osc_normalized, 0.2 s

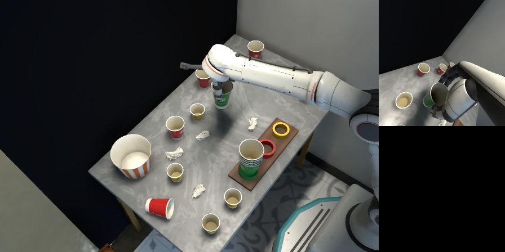R 707 -24 174, 2 0 -100, 44 -90 0, 67, tips 22 21 177, 34 110 178, 9 109 178, -14 58 89, -30 56 80. Base. Camera 178 628 1152, 42 -38 -82, -74 -67 -7

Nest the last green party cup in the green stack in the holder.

[-0.197, 0.115, 0.191, 0.000, 0.000, 0.000, 0.06, 0.000, 0.000, 0.000, 0.000, 0.000, 0.000, 0.000, 0.000, 0.000, 0.000, 0.000, 0.000, 0.000, 0.000, 0.000, 0.000, 0.000, 0.000]
